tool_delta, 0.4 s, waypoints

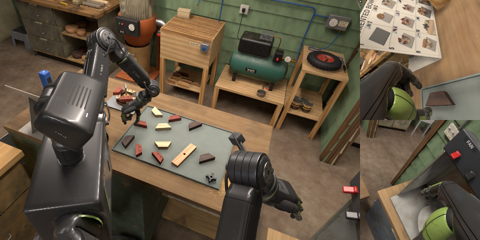R 252 561 312, 0 100 0, 98 0 19, 96, tips 15 -12 123, 21 106 124, 4 106 125, -13 107 122, -28 104 102. L -184 867 917, 0 98 -21, 100 1 1, 23, tips 15 -20 124, 15 -73 125, 6 -43 74, -10 -40 66, -22 -39 59. Base. Camera 991, 5 67 74, 100 -7 0

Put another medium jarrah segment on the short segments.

R500500500500500500500 L433543572496486489499t500500500i500501500m500500500r500501500l500499500 B500500500
